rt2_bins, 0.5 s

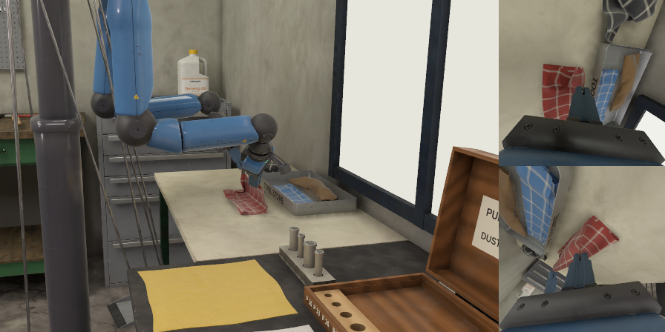R 410 -77 893, 9 60 -79, -66 -56 -50, 2. L 426 137 896, 45 -4 -89, 89 -8 45, 2. Base. Camera -31 -1522 1289, 27 93 -23, 96 -28 1

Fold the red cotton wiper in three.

0 128 128 128 128 128 128 255 130 137 128 128 131 128 240 128 128 128
